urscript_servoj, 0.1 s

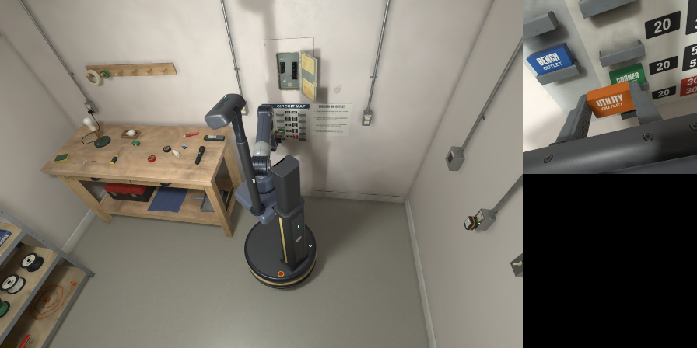R joints 50 76 92 3 -63 -1, 444 -469 870, 59 -77 -26, -79 -61 0, 49. Torso joints 588. Base. Camera -884 628 2306, 56 -37 -74, -66 -74 -13
servoj([0.8648, 1.3209, 1.5987, 0.0594, -1.0911, -0.0151])
rq_move(142)
set_torso([0.588])
set_base([0.000, 0.000, 0.0000])

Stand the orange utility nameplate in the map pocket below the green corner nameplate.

servoj([0.9239, 1.4506, 1.4894, -0.0043, -1.1093, -0.0007])
rq_move(161)
set_base([0.000, 0.000, 0.0002])
